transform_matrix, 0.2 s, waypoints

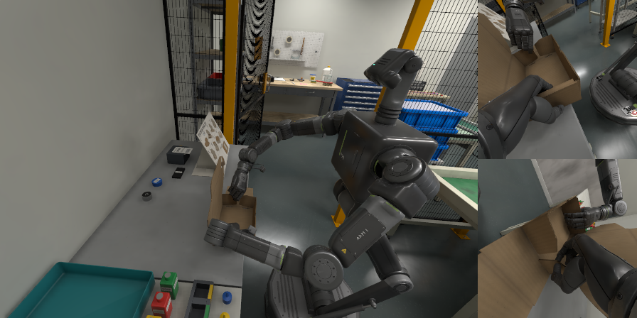R 495 -82 848, 46 9 -88, -18 98 0, 0, tips 17 37 106, 19 50 108, 7 45 63, -10 43 56, -22 42 51. L 452 158 819, -26 -1 -97, 0 100 -1, 4, tips 16 -40 122, 19 -58 124, 4 -59 123, -12 -60 119, -28 -60 109. Base. Camera 451 715 1523, 3 -87 -49, -100 -6 5
right matrix: -0.869 -0.185 0.458 0.495 -0.164 0.983 0.085 -0.082 -0.466 -0.001 -0.885 0.848; gripper: 0.000; thumb: 0.017 0.037 0.106; index: 0.019 0.050 0.108; middle: 0.007 0.045 0.063; ring: -0.010 0.043 0.056; little: -0.022 0.042 0.051
left matrix: -0.966 -0.005 -0.259 0.452 -0.003 1.000 -0.007 0.158 0.259 -0.006 -0.966 0.819; gripper: 0.004; thumb: 0.016 -0.040 0.122; index: 0.019 -0.058 0.124; middle: 0.004 -0.059 0.123; ring: -0.012 -0.060 0.119; little: -0.028 -0.060 0.109
base: 0.000 0.000 0.000

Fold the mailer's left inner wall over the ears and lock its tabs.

right matrix: -0.871 -0.172 0.461 0.496 -0.151 0.985 0.082 -0.081 -0.468 0.002 -0.884 0.848; thumb: 0.019 0.051 0.096; index: 0.022 0.036 0.097; middle: 0.007 0.044 0.063; little: -0.021 0.041 0.051
left matrix: -0.956 -0.014 -0.294 0.452 -0.007 1.000 -0.024 0.159 0.294 -0.021 -0.956 0.821; gripper: 0.000; thumb: 0.021 -0.074 0.102; index: 0.020 -0.041 0.117; middle: 0.004 -0.053 0.120; ring: -0.012 -0.060 0.121; little: -0.027 -0.060 0.109
base: 0.000 0.000 -0.001
